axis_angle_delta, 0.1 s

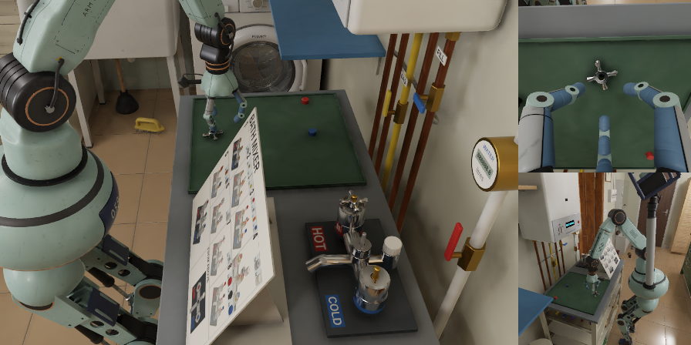R 311 276 63, 1 -1 -100, 51 86 0, 64, tips 0 -40 147, 34 20 146, -35 20 147. Base. Camera 349 -807 827, 4 75 -66, 100 -6 0

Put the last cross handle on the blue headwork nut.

position: -2.1 0.4 -0.2; rotation: 0.42 0.90 0.07 0.3; gripper: 6.4; thumb: 0.0 0.0 0.0; index: 0.1 0.0 0.0; middle: -0.1 0.1 0.0
base: 0.0 0.0 0.0
